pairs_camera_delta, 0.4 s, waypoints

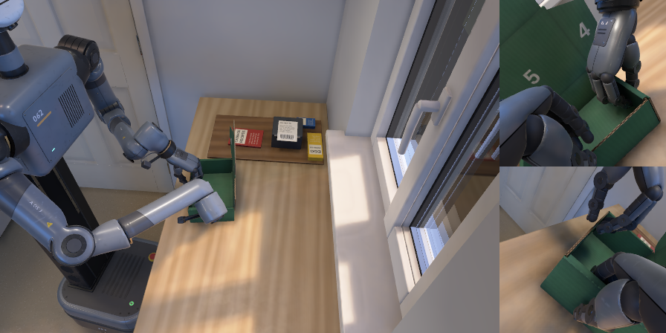R -140 175 1250, -1 68 73, -15 -73 67, 6, tips 17 49 123, 26 71 124, 6 70 123, -14 68 121. L -206 54 1280, 0 68 73, -100 -6 6, 7, tips 17 -33 124, 25 -58 125, 6 -56 123, -13 -54 121. Base. Camera 1896, 0 -67 -74

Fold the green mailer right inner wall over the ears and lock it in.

R: position x=+0 y=+0 z=+0 rotation rx=+0.0 ry=+0.1 rz=+0.0 grip=-6 thumb thumb_x=+2 thumb_y=+7 thumb_z=-2 index index_x=+0 index_y=-5 index_z=-1 middle middle_x=+0 middle_y=-3 middle_z=-1 ring ring_x=+0 ring_y=-1 ring_z=+0 | L: position x=-6 y=+30 z=-37 rotation rx=-2.8 ry=+19.4 rz=-15.2 grip=+24 thumb thumb_x=+0 thumb_y=+11 thumb_z=+0 index index_x=+1 index_y=-13 index_z=+0 middle middle_x=+0 middle_y=-14 middle_z=+1 ring ring_x=-2 ring_y=-17 ring_z=+1
